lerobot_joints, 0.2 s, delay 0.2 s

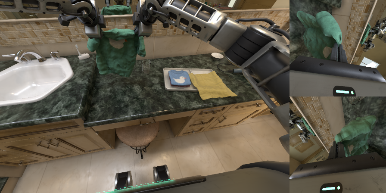R joints 89 21 -74 73 -126 58 139, 685 -52 352, 77 27 -58, -61 1 -79, 3. L joints 118 21 -120 77 -109 50 156, 679 124 353, 79 2 -62, 62 -7 78, 4. Torso joints 405. Base. Head -8 50. Camera 116 -11 519, 64 -9 -77, -14 -99 0
{"right_j1.pos": 88.8, "right_j2.pos": 21.4, "right_j3.pos": -74.1, "right_j4.pos": 73.3, "right_j5.pos": -125.6, "right_j6.pos": 58.3, "right_j7.pos": 139.0, "right_grip.pos": 3, "left_j1.pos": 118.0, "left_j2.pos": 20.9, "left_j3.pos": -120.4, "left_j4.pos": 77.1, "left_j5.pos": -108.9, "left_j6.pos": 50.0, "left_j7.pos": 155.8, "left_grip.pos": 3, "t1.pos": 405.5, "forward.pos": 0.0, "left.pos": 0.0, "turn_left.pos": 0.0, "pan.pos": -8.0, "tilt.pos": 50.0}

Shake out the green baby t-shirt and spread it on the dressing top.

{"right_j1.pos": 85.4, "right_j2.pos": 17.9, "right_j3.pos": -75.4, "right_j4.pos": 64.9, "right_j5.pos": -129.8, "right_j6.pos": 50.3, "right_j7.pos": 137.2, "right_grip.pos": 1, "left_j1.pos": 110.3, "left_j2.pos": 19.0, "left_j3.pos": -118.7, "left_j4.pos": 70.0, "left_j5.pos": -117.0, "left_j6.pos": 46.4, "left_j7.pos": 157.4, "left_grip.pos": 0, "t1.pos": 406.3, "forward.pos": 0.0, "left.pos": -0.1, "turn_left.pos": 0.0, "pan.pos": -8.0, "tilt.pos": 50.1}
